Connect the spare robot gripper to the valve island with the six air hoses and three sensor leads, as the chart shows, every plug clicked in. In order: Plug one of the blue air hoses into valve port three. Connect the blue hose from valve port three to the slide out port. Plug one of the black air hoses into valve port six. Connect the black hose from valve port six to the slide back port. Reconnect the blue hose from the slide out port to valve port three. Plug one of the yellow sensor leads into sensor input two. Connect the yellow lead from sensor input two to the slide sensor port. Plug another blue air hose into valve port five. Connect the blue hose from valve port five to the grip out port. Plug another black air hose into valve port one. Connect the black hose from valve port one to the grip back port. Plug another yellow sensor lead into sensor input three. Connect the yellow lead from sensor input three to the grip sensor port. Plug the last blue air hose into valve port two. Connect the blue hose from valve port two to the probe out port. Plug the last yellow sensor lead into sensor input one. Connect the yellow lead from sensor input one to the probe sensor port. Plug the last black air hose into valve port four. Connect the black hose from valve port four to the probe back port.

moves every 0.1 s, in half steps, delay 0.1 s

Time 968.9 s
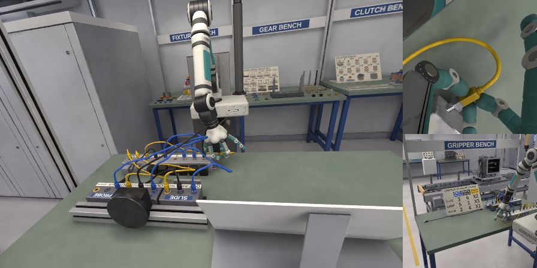C524 R513611425522597496483500401014t500484632i594470643m509512632r491512632l411471645e504464483

R477504508r502491494
R480498503
R488494499i498500501m498493496
R491492496t500512491m496495497r498491496
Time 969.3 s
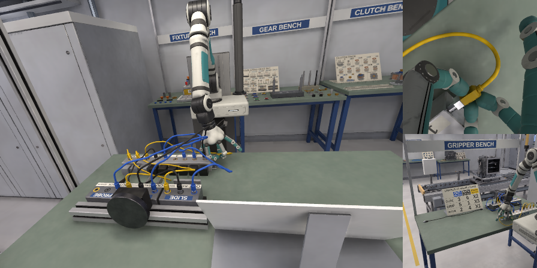C524 R510611425522598496483500401013t500484632i592470644m511510631r494511631l411471645e503464483

R491490496
R490488497
R488486499
hold
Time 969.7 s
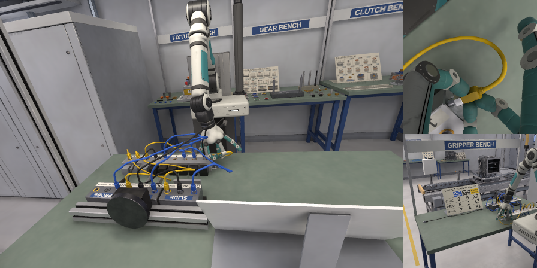C524 R509609425522597496483500401013t500485632i591470645m509511631r492511632l411471645e503464484

R493494500498498499500
Rt500511492m494493494r505492493
hold
R494498501500500500500
